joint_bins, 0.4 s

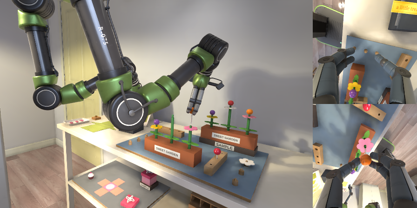R joints 17 10 118 -140 105 -30, 489 -251 987, -13 19 -97, -80 -60 0, 18, tips 0 -18 145, 12 20 147, -12 15 146. L joints -30 0 120 150 92 36, 448 79 925, -2 8 -100, 96 27 0, 47, tips 0 33 145, 12 -31 147, -12 -32 147. Torso joints 644. Camera -75 -640 1114, 68 71 -16, 72 -69 3

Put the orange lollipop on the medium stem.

128 125 124 127 123 124 6 128 128 128 128 128 128 128 128 128 128 128 128 128 128 128 96 128 128 128 128 128 128 128 128 128 128
